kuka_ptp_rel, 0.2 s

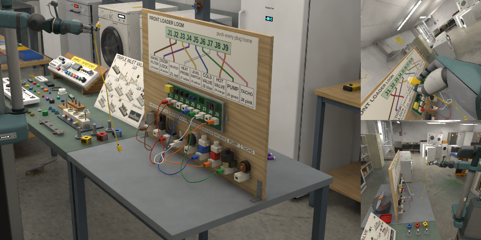R joints -68 -16 112 4 86, 223 506 611, -27 95 -18, 96 26 -5, 5, tips 15 32 124, 16 60 125, 7 45 63. Torso joints 668. Base. Camera 2469 149 995, -90 29 -33, 31 95 -1

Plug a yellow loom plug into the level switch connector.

PTP_REL {A1 -0.11, A2 -0.08, A3 0.06, A4 0.00, A5 -0.01}
GRIP(0.0)
SET_base({forward -19.9, left 0.0, turn_left -0.31})
